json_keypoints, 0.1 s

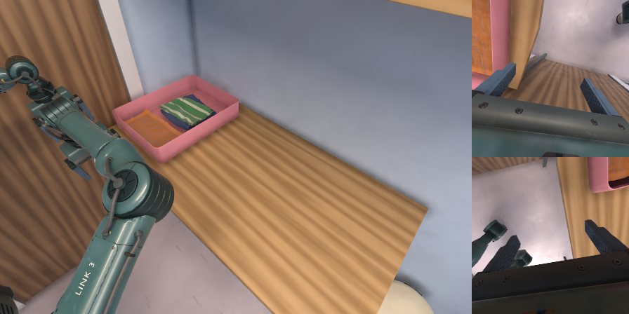R 502 61 941, 23 6 -97, 89 -41 18, 110. L 590 258 941, 11 -16 -98, -90 41 -17, 110. Base. Camera 168 -444 1475, 65 22 -72, 34 -94 2
{"right": {"points": [475.2, 53.0, 1057.4, 444.1, 87.2, 929.0, 560.4, 34.2, 952.5]}, "left": {"points": [576.1, 276.8, 1058.6, 531.5, 284.0, 929.9, 648.3, 231.3, 952.1]}, "base": [0.0, 0.0, 0.000]}

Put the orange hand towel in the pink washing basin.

{"right": {"points": [476.6, 53.0, 1056.6, 445.2, 87.2, 928.3, 561.6, 34.1, 951.5]}, "left": {"points": [577.5, 277.0, 1057.7, 532.6, 284.2, 929.0, 649.4, 231.5, 951.0]}, "base": [-11.4, 0.1, 0.000]}
